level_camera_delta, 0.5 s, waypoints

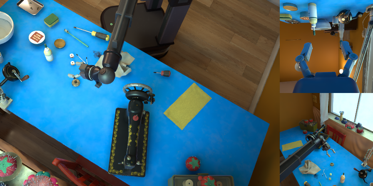R -154 1091 551, -79 51 35, -41 0 -91, 57. Camera 1250, 13 92 38, 99 -14 0

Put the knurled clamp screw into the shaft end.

R500611500500500501500
